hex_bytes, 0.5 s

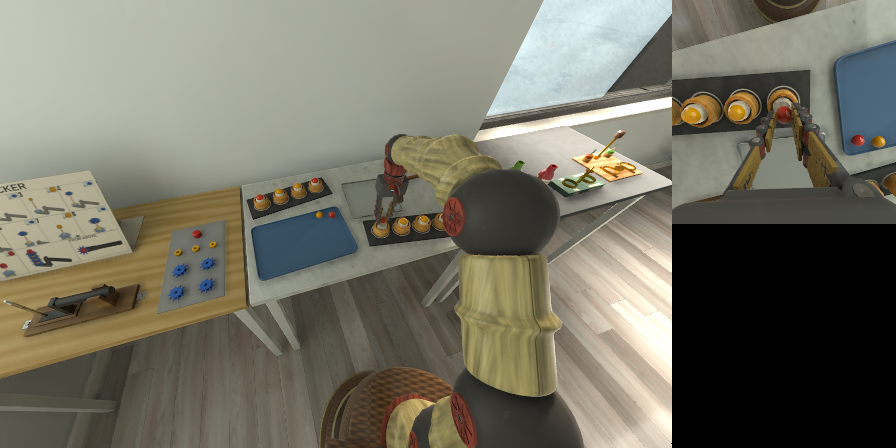R 176 635 569, -1 100 0, -99 -1 -11, 25. Base. Camera 725, 0 77 64, 100 0 0

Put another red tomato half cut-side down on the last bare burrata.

8247EA8D181D812800B27800800800
